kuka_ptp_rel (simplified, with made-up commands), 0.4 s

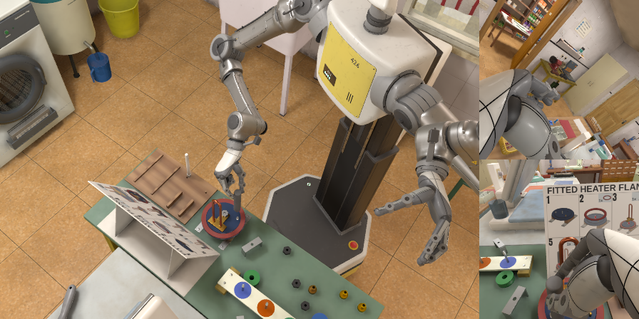R joints 31 38 -74 117 1 -49 103, 490 29 993, -6 59 -81, 99 12 1, 10, tips 16 32 134, 17 68 135, 7 48 68, -11 47 60. L joints -13 78 69 143 -133 106 -44, 398 520 1517, 97 9 -22, 10 -99 5, 104, tips 9 10 133, 25 -112 135, 6 -113 135, -11 -113 131. Torso joints 931. Base. Camera 890 696 2363, -29 -47 -83, -87 48 3

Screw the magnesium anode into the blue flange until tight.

R: PTP_REL {A1 1.97, A2 -2.30, A3 -1.00, A4 -4.09, A5 2.23, A6 2.89, A7 -2.22}
R: GRIP(0.0)
L: PTP_REL {A1 0.07, A2 0.10, A3 0.15, A4 0.14, A5 0.16, A6 0.22, A7 0.09}
